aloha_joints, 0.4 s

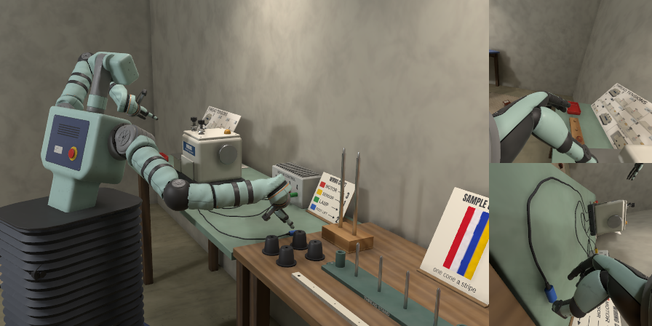R joints -15 63 43 77 135 -84 -91, 378 -654 27, 50 -26 -83, 45 89 0, 27, tips 13 12 104, 13 67 106, 5 36 62. L joints 151 61 -112 144 116 -129 -105, 485 172 279, 85 -14 -51, -16 -99 1, 81, tips 13 10 103, 18 -89 104, 3 -89 105. Torso joints 120. Base. Camera -901 -1588 613, 73 64 -24, 66 -75 0
[2.644, 1.066, -1.947, 2.515, 2.017, -2.259, -1.838, 1.00, 0.013, 0.010, 0.103, 0.018, -0.089, 0.104, 0.003, -0.089, 0.105, -0.260, 1.103, 0.749, 1.347, 2.364, -1.462, -1.595, 0.34, 0.013, 0.012, 0.104, 0.013, 0.067, 0.106, 0.005, 0.036, 0.062, 0.120, 0.000, 0.000, 0.000]

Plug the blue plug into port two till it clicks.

[2.644, 1.066, -1.946, 2.515, 2.017, -2.258, -1.838, 1.00, 0.013, 0.010, 0.103, 0.018, -0.089, 0.104, 0.003, -0.089, 0.105, -0.186, 1.109, 0.689, 1.265, 2.361, -1.480, -1.631, 0.25, 0.013, 0.017, 0.104, 0.013, 0.062, 0.106, 0.005, 0.037, 0.062, 0.120, 0.000, 0.000, 0.000]
